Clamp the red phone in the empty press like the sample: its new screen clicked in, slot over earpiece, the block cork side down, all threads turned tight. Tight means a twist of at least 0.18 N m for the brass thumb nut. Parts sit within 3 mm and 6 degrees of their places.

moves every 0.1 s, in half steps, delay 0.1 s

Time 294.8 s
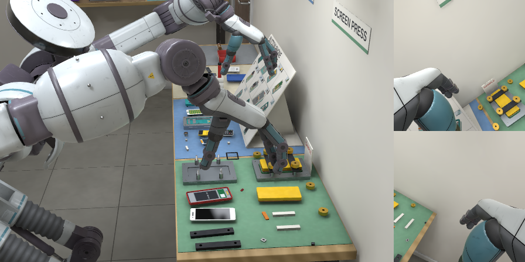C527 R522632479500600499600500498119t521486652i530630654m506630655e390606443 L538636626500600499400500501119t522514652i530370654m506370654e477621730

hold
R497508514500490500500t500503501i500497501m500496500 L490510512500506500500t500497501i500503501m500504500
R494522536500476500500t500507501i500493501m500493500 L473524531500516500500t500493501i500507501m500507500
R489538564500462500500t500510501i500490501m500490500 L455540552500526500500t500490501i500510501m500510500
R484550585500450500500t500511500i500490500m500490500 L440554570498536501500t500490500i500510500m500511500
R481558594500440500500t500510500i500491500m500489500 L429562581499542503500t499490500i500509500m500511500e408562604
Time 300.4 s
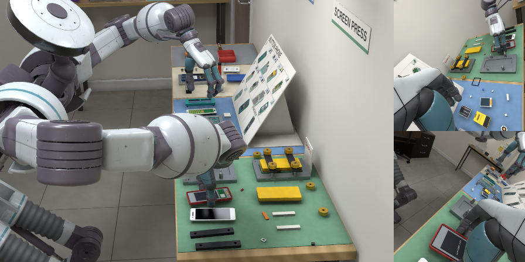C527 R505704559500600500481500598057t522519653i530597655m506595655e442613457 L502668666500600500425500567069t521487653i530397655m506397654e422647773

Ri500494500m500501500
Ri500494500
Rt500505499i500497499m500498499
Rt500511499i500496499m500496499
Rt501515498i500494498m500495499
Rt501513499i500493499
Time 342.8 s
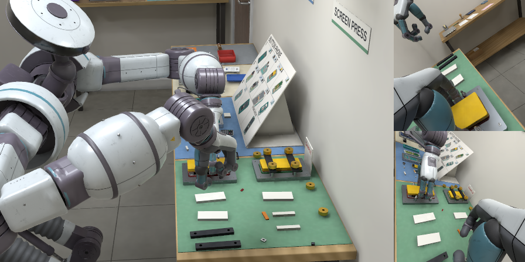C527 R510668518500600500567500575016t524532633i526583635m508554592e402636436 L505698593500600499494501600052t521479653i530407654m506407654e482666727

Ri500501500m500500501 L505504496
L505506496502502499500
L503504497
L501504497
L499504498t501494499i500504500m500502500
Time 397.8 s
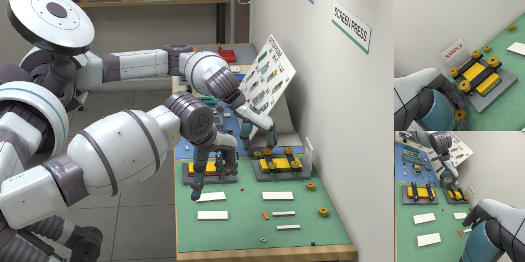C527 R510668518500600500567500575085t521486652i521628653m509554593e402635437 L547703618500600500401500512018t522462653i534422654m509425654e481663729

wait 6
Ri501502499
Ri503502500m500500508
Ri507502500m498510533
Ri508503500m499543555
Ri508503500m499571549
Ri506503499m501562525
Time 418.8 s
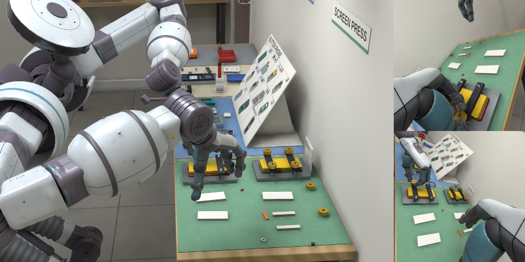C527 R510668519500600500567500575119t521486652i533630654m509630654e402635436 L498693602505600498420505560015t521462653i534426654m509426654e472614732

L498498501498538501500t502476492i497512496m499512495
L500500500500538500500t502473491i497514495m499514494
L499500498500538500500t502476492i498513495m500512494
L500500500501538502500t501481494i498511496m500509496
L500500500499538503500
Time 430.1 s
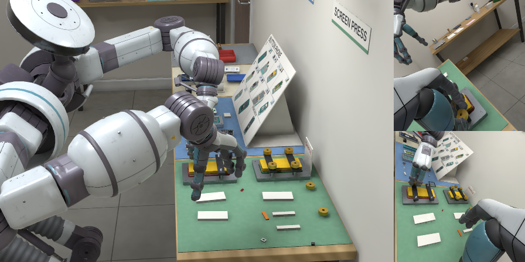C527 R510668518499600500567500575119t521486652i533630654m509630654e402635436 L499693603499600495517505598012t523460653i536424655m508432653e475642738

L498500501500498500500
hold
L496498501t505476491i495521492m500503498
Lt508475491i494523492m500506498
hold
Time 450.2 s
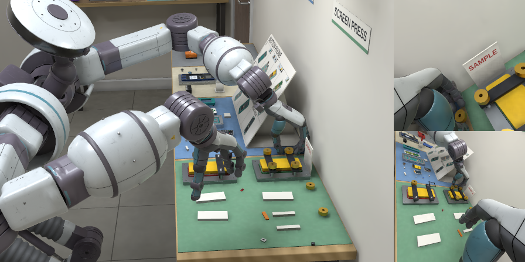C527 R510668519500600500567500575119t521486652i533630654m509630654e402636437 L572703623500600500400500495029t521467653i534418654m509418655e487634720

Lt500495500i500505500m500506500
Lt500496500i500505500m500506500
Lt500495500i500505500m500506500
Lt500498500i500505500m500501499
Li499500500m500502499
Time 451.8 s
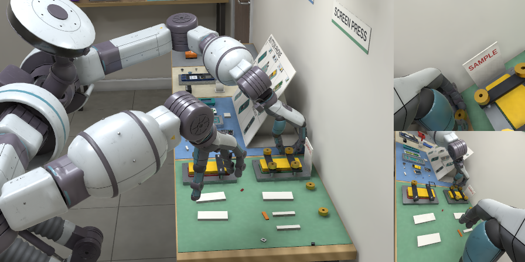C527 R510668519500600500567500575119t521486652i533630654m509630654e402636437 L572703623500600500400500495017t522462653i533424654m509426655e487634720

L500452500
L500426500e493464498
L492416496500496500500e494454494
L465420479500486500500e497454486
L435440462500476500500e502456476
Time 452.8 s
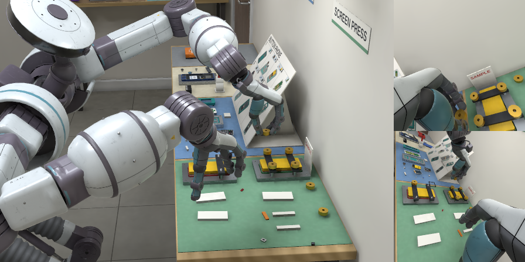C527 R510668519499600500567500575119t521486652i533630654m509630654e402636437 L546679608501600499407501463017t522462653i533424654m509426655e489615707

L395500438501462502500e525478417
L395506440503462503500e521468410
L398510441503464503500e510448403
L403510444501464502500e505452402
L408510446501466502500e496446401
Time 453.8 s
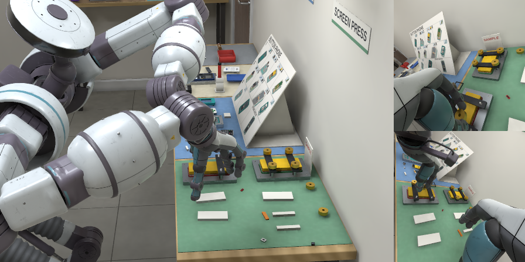C527 R510668518500600500567500575119t521486652i533630654m509630654e402636437 L500685581501600500443500418017t522462653i533424654m509426655e493601666

L495534498
L497520499501500502500
hold
hold
hold
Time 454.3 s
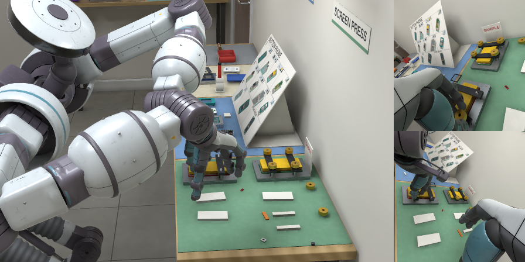C527 R510668518500600500567500575119t521486652i533630654m509630654e402636437 L499691581500600500444500417017t522462653i533424654m509426655e494604664

hold
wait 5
L500504500
L500508500
L500510500
L500510500
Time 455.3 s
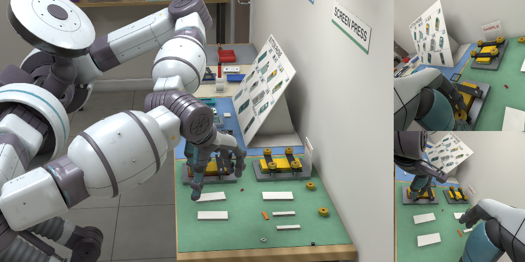C527 R510668518500600500567500575119t521486652i533630654m509630654e402636437 L499692581500600500444500417017t522462653i533424654m509426655e495604664

L500508500
L500498500
hold
hold
hold
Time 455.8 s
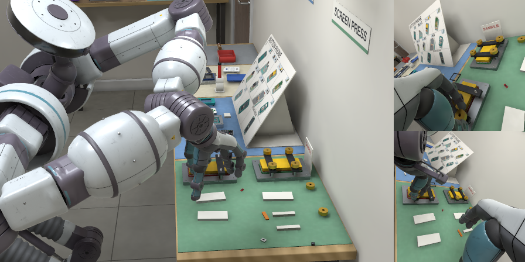C527 R510668518500600500567500575119t521486652i533630654m509630654e402636437 L499692581500600500444500417018t522463654i534424654m509426655e495605664

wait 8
L501500502t500494499i500502500m500503499
Lt500501500i500501500m500501500
Li500499500m500499500
Lm500499500
Lt500500499i500498500m500498500
Lt500501500i500498500m500498500
Lt500504500i500495500m500495500
Lt500505500i500495500m500493500
Lt500503500
Lt500499500
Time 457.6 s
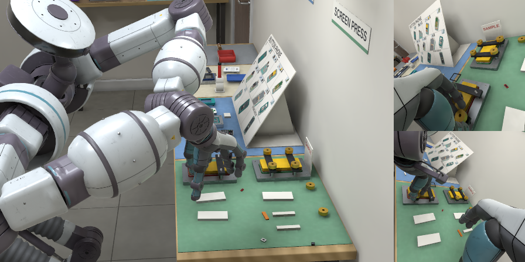C527 R510668519500600500567500575119t521486652i533630654m509630654e402636437 L499692581500600500444500417030t521468653i534418654m509419655e495605664

L499500509t500499500
L496498525503500497500t500499500
L500498534505500496500
L505500532505500496500
L514500527505500496500t501495499
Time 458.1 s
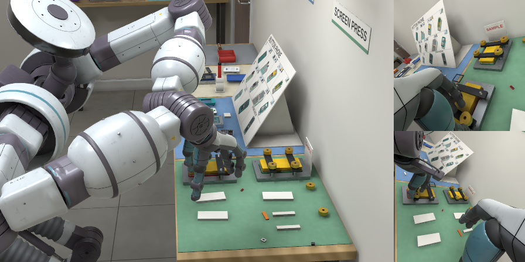C527 R510668518500600500567500575119t521486652i533630654m509630654e402636436 L498692586502600502444503417035t520473654i534417654m509417655e494604668

L523500522t502493499
L527502511t504491499
L529502502t507491499
L527502492t507495500
L523500481t509498500
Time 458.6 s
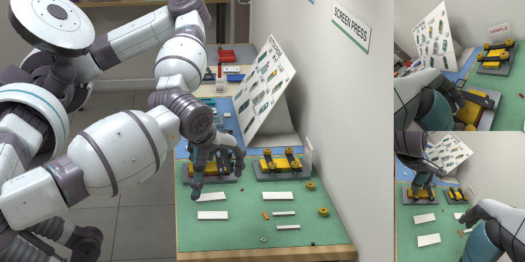C527 R510668519500600500567500575119t521486652i533630654m509630654e402636437 L503692590503600504444505417026t516463652i534417654m509417655e494604670

L512500474t509502501
L503500473t506506501e500496470
L493502475t503509502
L484502478500500500500t500512503
L476502487t496513503
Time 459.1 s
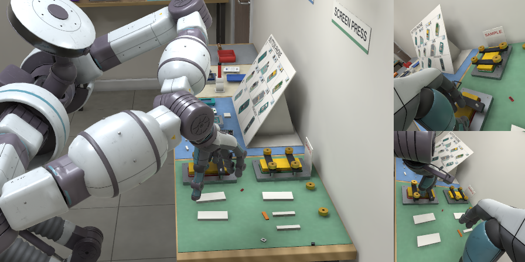C527 R510668519499600500567500575119t521486652i533630654m509630654e402636436 L505692584503600504444505417021t529458651i534417654m509417655e494604665

L473502497t493514502
L473502508t491511501
L476500517t490506500
L487500524t489499500
L499500526t491495499
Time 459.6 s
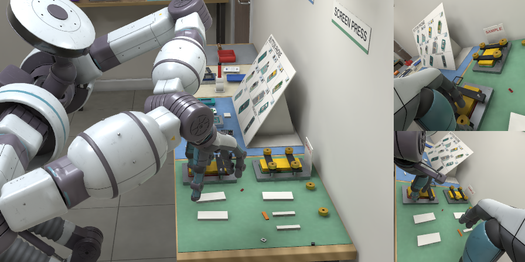C527 R510668518500600500567500574119t521486652i533630654m509630654e402636436 L499692585503600504444505417040t524478654i534417654m509417655e494604666

L509500524t495492499
L518500519t499491499
L521500512t502490499
L524500502t505491499
L524500491t508493500
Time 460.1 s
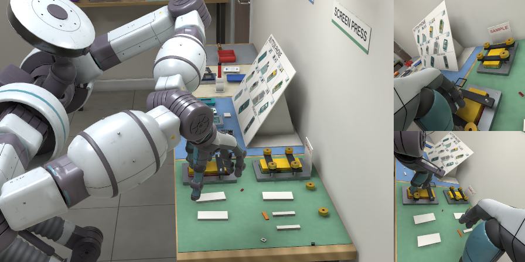C527 R510668519500600500567500575119t521486652i533630654m509630654e402636437 L502692590503600504444505417032t513469653i534417654m509417655e494604671

L523502481t510496500
L515502476t510501501
L504502471t510506502e501496472
L492502473t507510503
L484502478t503513503
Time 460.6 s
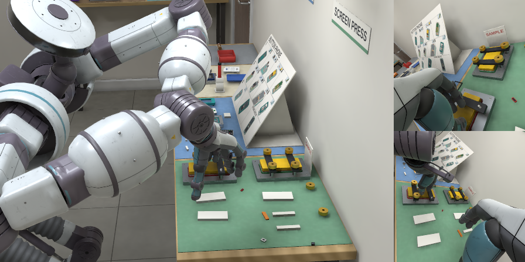C527 R511668519499600500567500575119t521486652i533630654m509630654e402636437 L506692585503600504444505417019t525456651i534417654m509417655e494604666

L476502485t499515503
L471504496t494516503
L472502506t492515502
L476502517t491509501
L487500524t490501499
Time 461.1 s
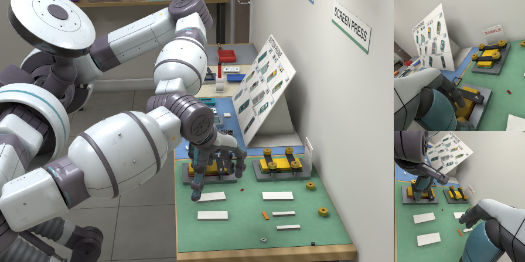C527 R510668518499600500567500574119t521486652i533630654m509630654e402636436 L501692584503600504444505417039t528476655i534417654m509417655e494604665

L499500526t491496499
L508500523t493492499
L517502517t497490499
L521502511t501489499
L525500504t505489499
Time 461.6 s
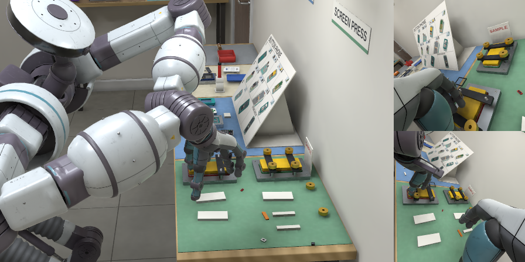C527 R510668519500600500567500575119t521486652i533630654m509630654e402636437 L501692589503600504444505417038t513475653i534417654m509417655e494604670

L527500492t508490499
L524500483t510494500
L515500476t510499501
L502502471t509504502e501496472
L492502473t507508502
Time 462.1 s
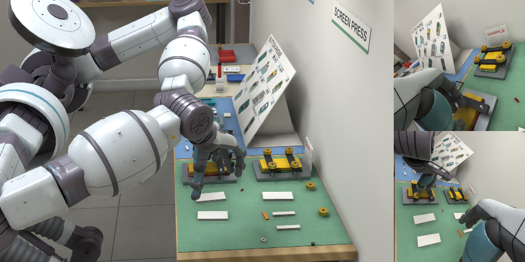C527 R510668519500600500567500575119t521486652i533630654m509630654e402636437 L506692587503600504444505417020t521457651i534417654m509417655e494604667

L484502478t504512503
L477502485t500516503
L472502493t495517503
L472502504t491518503
L474502516t490515502
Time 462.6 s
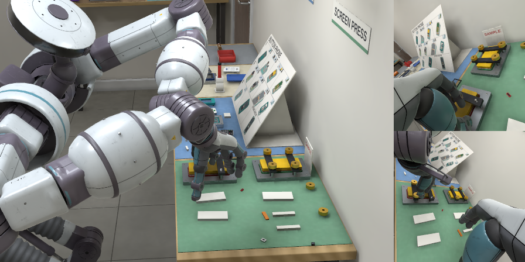C527 R511668518499600500567500574119t521486652i533630654m509630654e402636436 L502692583504600504445505417030t534467653i534417654m509417655e494604664

L484502525t489505500
L497502527t489497499
L508502523t492493499
L517500517t495491499
L523500511t500490499
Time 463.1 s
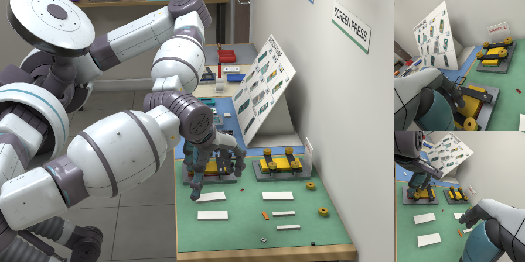C527 R510668519500600500567500575119t521486652i533630654m509630654e402636437 L500692589503600504444505417039t515477654i534417654m509417655e494604670

L524500502t504490499
L525500493t508490500
L522500484t510493500
L515500476t511498501e500496477
L504500471t512503502
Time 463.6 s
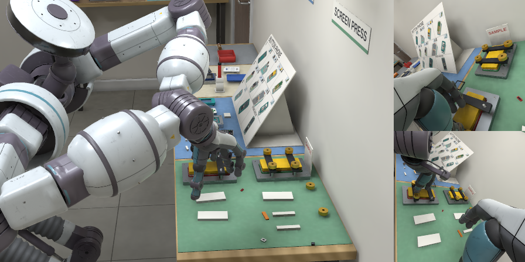C527 R510668519500600500567500575119t521486652i533630654m509630654e402636437 L506692588503600504444505417022t516460651i534417654m509417655e494604669

L492500471t509507502
L483502476t505511503
L477502483t501516503
L471502491t495517503
L465502502t492517503
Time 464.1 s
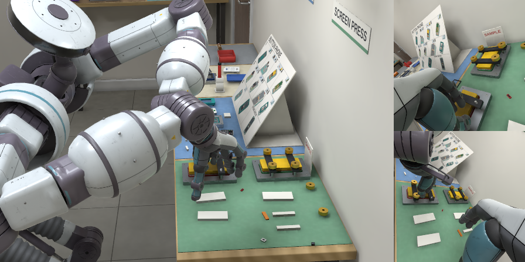C527 R511668518499600500567500575119t521486652i533630654m509630654e402636436 L503692583503600504445505417023t533460652i534417654m509417655e495604664

L462502514t491513502
L468502518t490504500
L479500507t493498499
L497500491t497493499
L516500473t500493499
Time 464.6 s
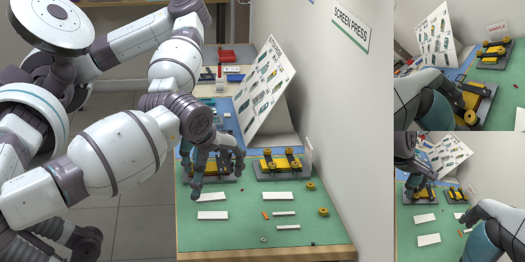C527 R510668519500600500567500575119t521486652i533630654m509630654e402636437 L496692585504600504444505417037t521474654i534417654m509417655e494604664

L521502471t501495499
hold
hold
hold
hold
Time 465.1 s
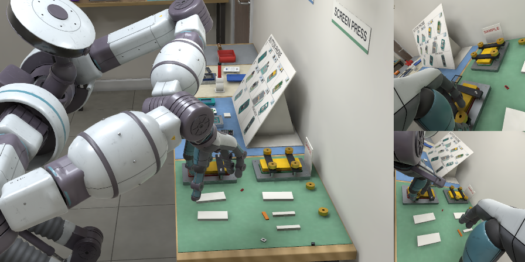C527 R510668519500600500567500575119t521486652i533630654m509630654e402636437 L499692581503600504444505417031t521468653i534417654m509417655e495605661

hold
hold
hold
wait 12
L500502500
L500504500i500501500m500502499
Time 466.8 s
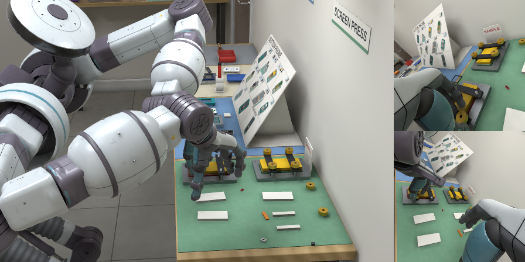C527 R510668519500600500567500575119t521486652i533630654m509630654e402636437 L499692581503600504444505417031t521468653i534417654m509417655e495605661

Lt500496500i500504500m500506499
Lm500505500
Lt500496500i500504500m500504500
Lt500501500i500504500m500504500
Lt500502500i500504500m500505500
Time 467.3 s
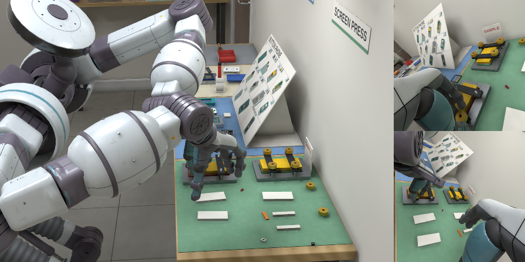C527 R510668518500600500567500575119t521486652i533630654m509630654e402636436 L499693581503600504444505417023t522465653i534422654m509423654e495605661

Li500504500m500504500
Li500504500m500505500
Lt500499500i500499500m501500500
Lt501488498i499504499m500504498
Lt502477494i498509497m499509496
Lt503470490i498514495m498513493
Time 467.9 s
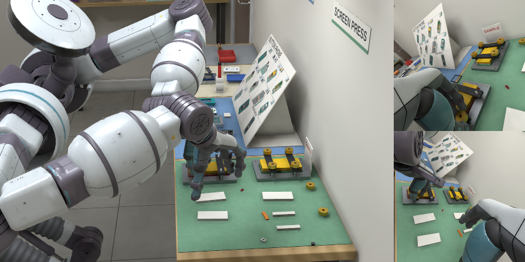C527 R510668518500600500567500575119t521486652i533630654m509630654e402636437 L499693581503600504444505417017t522463653i533426654m509428654e495605661

Lt503472490m499513493
L502500499t503472490i498515494m499514493
Lm499514494
hold
Lm500512495
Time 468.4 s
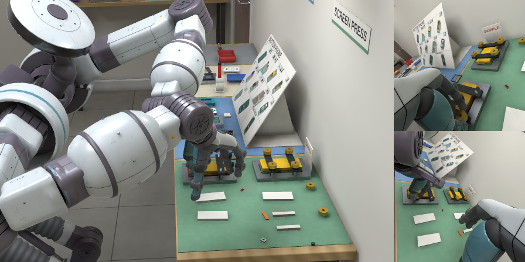C527 R510668519500600500567500575119t521486652i533630654m509630654e402636437 L499693581503600504444505417013t521462653i535427654m507431653e495605661

hold
hold
L502500499500508500500
L502500499500522500500
L502500499500534500500
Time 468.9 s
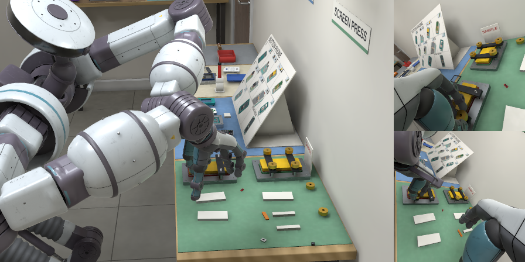C527 R510668519500600500567500575119t521486652i533630654m509630654e402636437 L499693581503600504438505422013t521462652i535426654m508430653e495605662

L502500499500538500500i496516495m499511495
L502500499498538501500
L500500500498538501500
L501500502500538500500
L500500500500538500500
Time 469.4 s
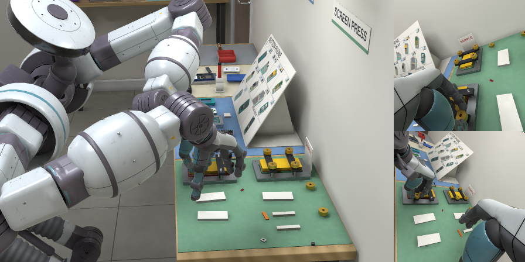C527 R510668519500600500567500575119t521486652i533630654m509630654e402636436 L499693581504600503414505448013t521462652i535426655m508431653e494604671

L500500500498538501500
L500500500498538501500
L500500500498538501500
L500500500500538500500i496517493
L500500500500536500500
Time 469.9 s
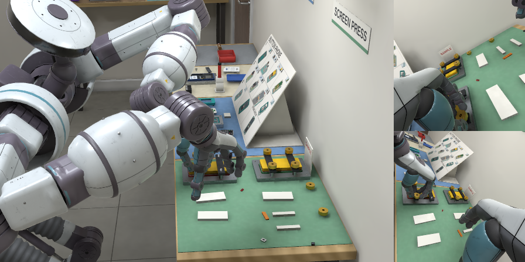C527 R510668519500600500567500575119t521486652i533630654m509630654e402636437 L499693581505600501402505482013t521462652i534426655m508431654e493606682

L500500500498536501500
L498500501498538501500
L498500501498538501500
L497500499500538500500
L497500499500538500500
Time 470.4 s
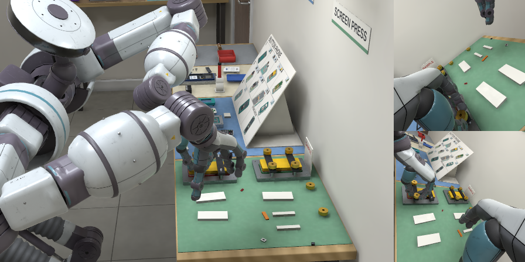C527 R510668519500600500567500575119t521486652i533630654m509630654e402636436 L499693581506600500402506517013t521462652i534426655m508430654e491609695

L498500501499538503500
L498500501499538503500
L498500501500538500500
L497500499500538500500
L497500499498538501500
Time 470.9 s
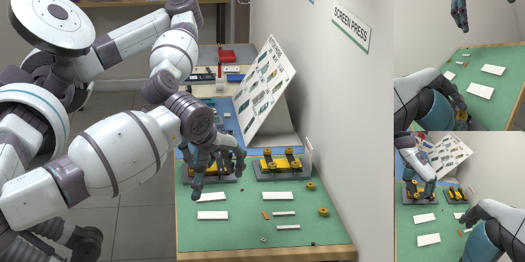C527 R510668519500600500567500575119t521486652i533630654m509630654e402636436 L499693581506600498414506551013t521462652i534426655m508430654e488615708

L498500501499538503500
L498500501499538503500
L498502501498536501500
L498500501498536501500
L498500501501538502500
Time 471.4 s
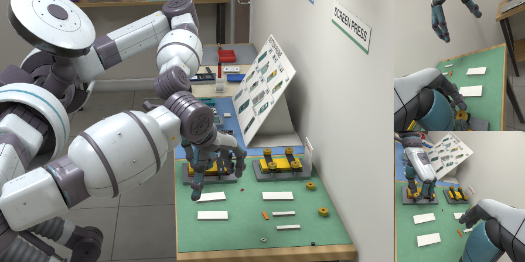C527 R510668519500600500567500575119t521486652i533630654m509630654e402636436 L500693581505600496437506577013t521462652i534426655m508430654e484619718

L498500501501538502500
L498500501501538502500t502473491i496519493
L498500501501538502500
L498500501499538503500
L498500501498536501500m501510495
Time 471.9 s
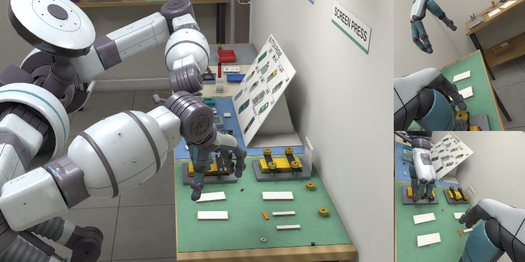C527 R510668518500600500567500575119t521486652i533630654m509630654e402636436 L500693581503600495469506595013t521462653i533426655m507430654e483622721

L498502501500536500500
L498500501501538502500
L498500501501538502500
L498500501501538502500
L498500501501538502500
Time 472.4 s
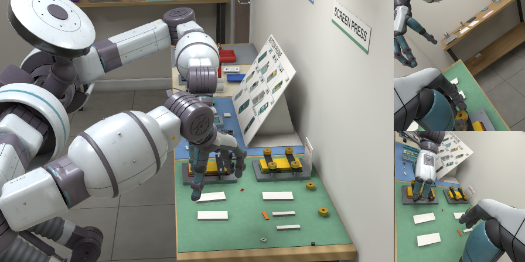C527 R510668518500600500567500575119t521486652i533630654m509630654e402636436 L500693581502600494504506600014t521462653i533426655m509429654e485631721

L498502501501538502500
L498500501501538502500
L498500501501538502500
L498500501500538500500
L499500503502538499500
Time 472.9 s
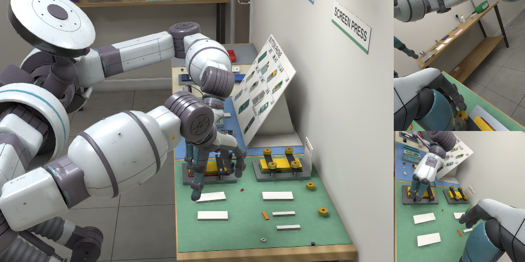C527 R510668518500600500567500575119t521486652i533630654m509630654e402636437 L500693581499600493539507592014t520462653i533426655m509429654e490643716

L499500503502538499500
L500500500501530502500
L501500502501516502500
hold
hold
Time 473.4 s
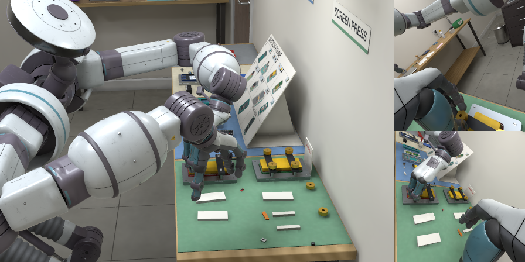C527 R510668518500600500567500575119t521486652i533630654m509630654e402636437 L500693581497600494558507581014t520462653i533426655m509429654e493647711

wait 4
L500500500500500500500
hold
hold
hold
L500500500
Lt504473490i497519492m499510496
hold
hold
Lt503479494i497514495m500508497
Lt501493498i499505498m500502499
Lt500501500i500499500m500499500
hold
Li499499500m500499500
Lt500500499m500499500
Lt500502500i500498500m500497500
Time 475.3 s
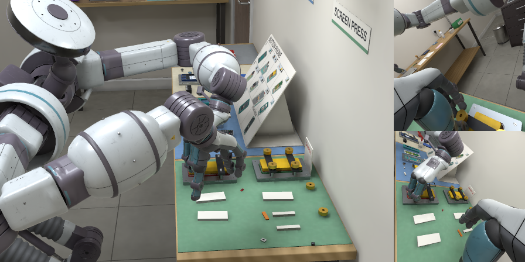C527 R510668518500600500567500575119t521486652i533630654m509630654e402636437 L500693581497600494558507582019t520464653i534423655m509428654e493647711

Lt500506500i500493500m500490500
Lt501506500i500491499m500487499
Lt501503501i500495500m500491500
L500500500500494500500t501499500i500499500m500497500
L498498501504464501500
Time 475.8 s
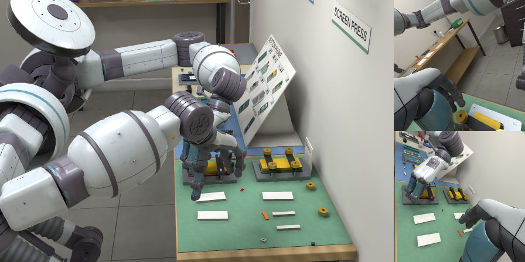C527 R510668518500600500567500575119t521486652i533630654m509630654e402636437 L500693581497600494556507582034t521469653i534416655m509415654e493647711

L499496503506432500500t500498500m500501500e473446544
L497496503502424499500
L496496501497430499500e468434541
L498498501497436499500
L500498500500438500500
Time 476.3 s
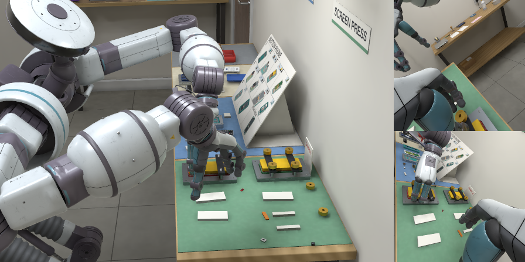C527 R510668519500600500567500575119t521486652i533630654m509630654e402636437 L499692581500600496497504600031t521468653i534416655m509416654e486631721

L498500501500440500500
L498500501499440498500e498496501
Re500500500 L498500501499436498500e513546495
L499500498499430498500e526570478
L499500498499426498500e533572462
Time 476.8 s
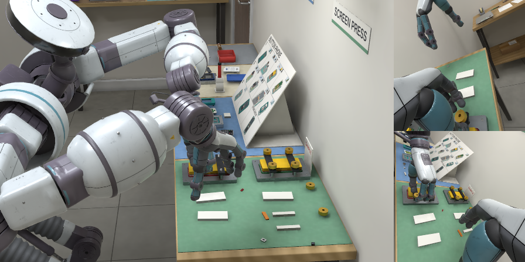C527 R510668519500600500567500575119t521486652i533630654m509630654e402636437 L499693581502600497441504581031t521467653i534416655m509416654e487634720

L501502497501422497500
L499502498501438497500t500497500i500504500m500503500
L499500498501470497500t500495500i500505500m500504500
L500500500i500505500m500504500
Lt500496500i500506500m501504500
